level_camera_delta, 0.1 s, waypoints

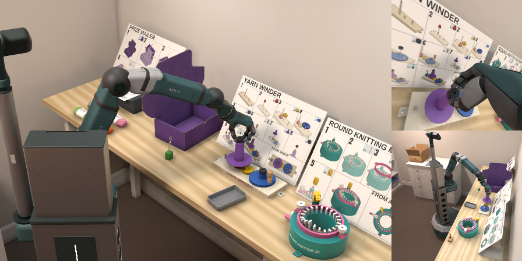R 173 1163 1853, -1 99 15, 99 -1 14, 19, tips 8 28 123, 22 61 125, 5 62 125. Base. Camera 1313, 0 52 85, 100 0 0

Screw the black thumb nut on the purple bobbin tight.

R500499498511515501486t515524492i499486494m500488495 B500500500
